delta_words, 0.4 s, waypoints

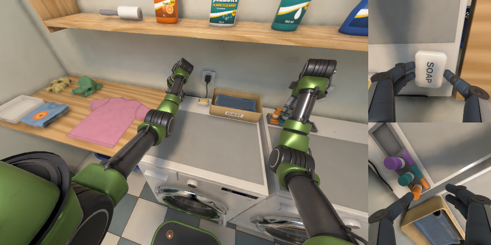R 519 444 514, 0 100 0, -66 0 -75, 62, tips 0 -40 145, 12 39 146, -12 39 146. L -55 538 723, 4 100 5, -93 2 38, 53, tips 0 35 145, 12 -35 147, -12 -35 147. Base. Camera 583, 0 73 69, 100 0 0

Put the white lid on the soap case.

R right 0 close 1t500500500i500500500m500500500 L right 56 up 13 near 4 cw 28 close 15t500488498i500510499m500510499 B500500500
